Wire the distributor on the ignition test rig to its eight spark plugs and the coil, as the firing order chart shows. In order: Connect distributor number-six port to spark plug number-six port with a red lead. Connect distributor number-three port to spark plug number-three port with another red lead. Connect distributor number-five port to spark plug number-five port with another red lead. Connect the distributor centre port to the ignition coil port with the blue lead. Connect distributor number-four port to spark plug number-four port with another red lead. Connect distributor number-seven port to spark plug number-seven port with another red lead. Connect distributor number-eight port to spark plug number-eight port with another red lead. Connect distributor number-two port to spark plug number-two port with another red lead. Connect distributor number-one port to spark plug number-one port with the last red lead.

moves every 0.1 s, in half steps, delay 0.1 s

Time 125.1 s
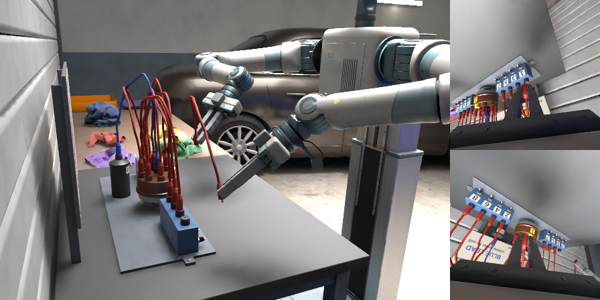C516 R478575522446566448575509435014e483524636 L498582435425566498495492400014e622516399

R449508402474512506500e501548424 L426516500514486522500
R435522410e500530433 L425520501
R430530425493504503500e501524445 L431522500
R443530446e501516461 L449522502
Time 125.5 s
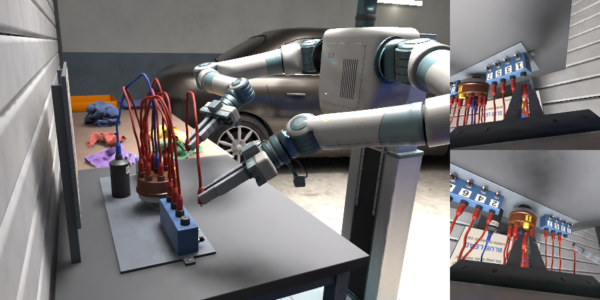C516 R472576506439555443569501427014e483533624 L487584434417555497504500400014e617525401

R459526465 L466516501
R480518482 L484510502
hold
R498502501 L499500503
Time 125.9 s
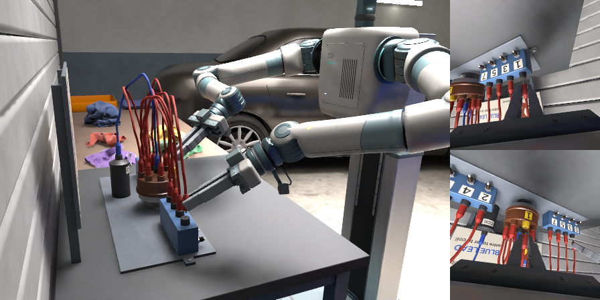C516 R464580498438554443568500427014e483535618 L479588434416555496505501400014e611528403

R499498503
hold
hold
hold
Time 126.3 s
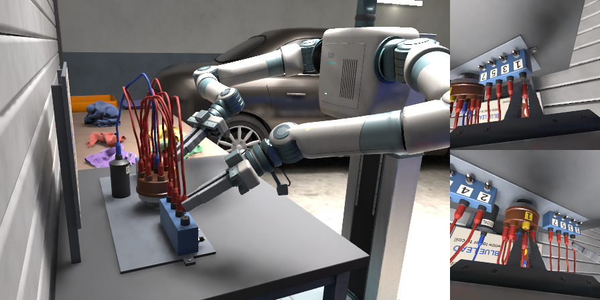C516 R464581498438554443568500427014e483536618 L479588434416555496505500400014e611528403

L502496504
R500498506
hold
L500496504
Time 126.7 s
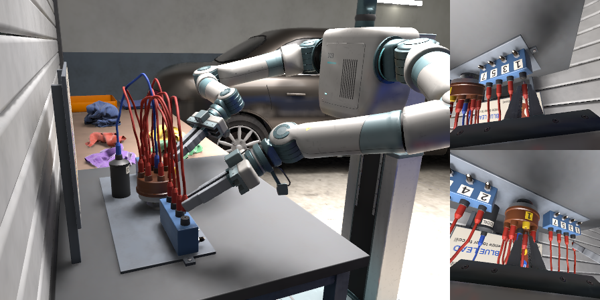C516 R464581498438554443568500427014e483536618 L479588434416555496505500400014e610528403

hold
hold
hold
R500502504 L503502503
R500508504 L504506505
